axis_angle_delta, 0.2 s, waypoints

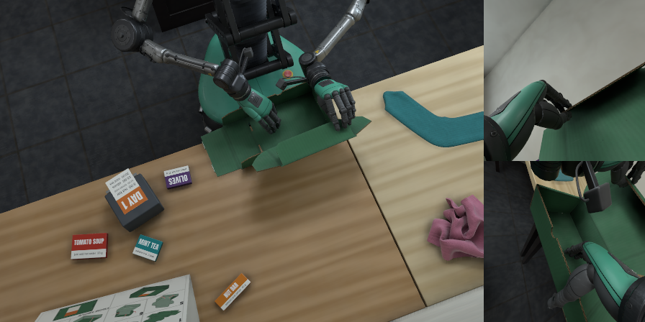R 475 -134 821, -5 -6 -100, 73 68 -8, 96, tips 15 -12 123, 21 104 125, 4 106 125, -13 107 122, -28 104 102. L 654 27 984, 95 1 -30, -30 -2 -95, 1, tips 16 -39 124, 24 -54 127, 3 -55 125, -13 -47 122, -28 -49 109. Base. Camera 1093 -338 2180, -34 7 -94, 34 94 -5

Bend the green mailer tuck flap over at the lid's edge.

right position: -0.3 -0.2 -1.3; rotation: -0.52 0.85 0.11 3.3; gripper: 9.6; thumb: 0.1 0.0 0.0; index: 0.0 0.2 0.0; middle: 0.1 -0.4 0.2; ring: 0.0 0.0 0.0; little: 0.0 0.0 0.0
left position: -1.1 -0.2 1.4; rotation: 0.12 0.97 -0.20 0.9; gripper: 0.3; thumb: 0.1 0.2 0.0; index: 0.1 -0.1 0.0; middle: 0.0 -0.2 0.0; ring: 0.0 -0.2 0.1; little: 0.0 -0.2 0.0
base: 0.1 0.0 0.0
